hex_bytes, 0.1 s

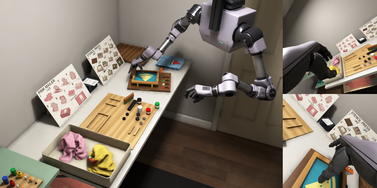R -33 1313 2119, -2 100 0, -99 -2 12, 70, tips 15 -12 123, 26 103 125, 5 44 75, -11 40 66, -27 38 59. L 298 1038 1391, -52 84 12, 82 54 -20, 40, tips 15 -19 124, 23 -74 126, 5 -74 125, -11 -40 66, -27 -38 59. Base. Camera 1450, 1 59 81, 100 -1 0

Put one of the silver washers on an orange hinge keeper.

80080080080080080043F80080080080080080080080080080080080080080080080080080080080080095680080080080080080080080080080080080080080080088C9127FF
